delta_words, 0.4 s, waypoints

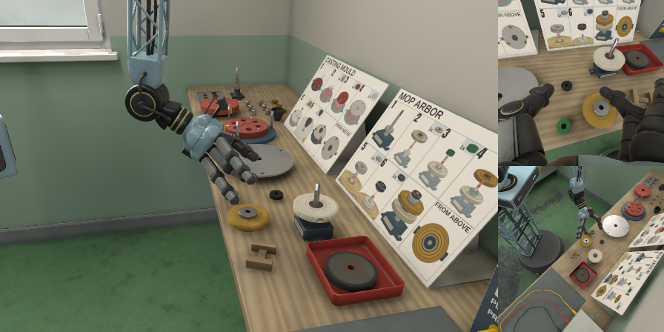R 11 408 801, 83 56 -4, -5 0 -100, 84, tips 0 -62 176, 30 125 157, 0 45 178, -30 125 157. Base. Camera 1372, 1 45 89, 100 -2 0

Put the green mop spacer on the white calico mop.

R left 52 down 49 away 40 cw 10 tipleft 1 close 24t500515500m500490500r500499500 B500500500
